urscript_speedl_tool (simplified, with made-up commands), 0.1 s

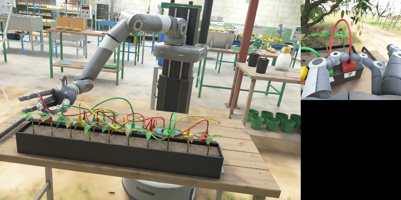R -405 441 987, -37 19 -91, -93 0 38, 1, tips 0 -17 160, 30 109 169, 0 7 160, -30 109 168. Base. Camera 572, 3 34 94, 100 -9 0

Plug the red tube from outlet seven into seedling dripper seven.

speedl(in_tool([0.065, -0.004, 0.001, 0.00, 0.00, 0.00]), a=5)
rq_move(254)
set_thumb([0.000, 0.000, 0.000])
set_index([0.000, -0.014, 0.010])
set_middle([0.000, 0.000, 0.000])
set_ring([0.000, -0.023, 0.012])
set_base([0.000, 0.000, 0.00])
